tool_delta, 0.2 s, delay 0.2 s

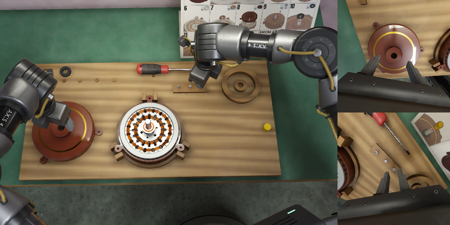R 100 1011 502, 0 100 0, 49 0 87, 23. L -316 981 357, 0 100 -1, 96 0 -30, 73. Base. Camera 1088, 0 93 37, 100 0 0

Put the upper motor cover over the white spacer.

R500500500 L502500536500500500500 B500500500
